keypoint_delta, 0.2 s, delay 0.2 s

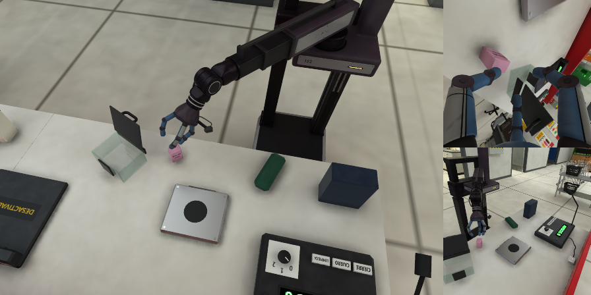R -171 833 610, -53 74 -41, -66 -66 -35, 62, tips 0 -39 147, 34 19 146, -34 20 146. Camera 952, 0 82 57, 100 0 0

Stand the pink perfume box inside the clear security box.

R482520485555519540533557528t500500500i500500500m500500500
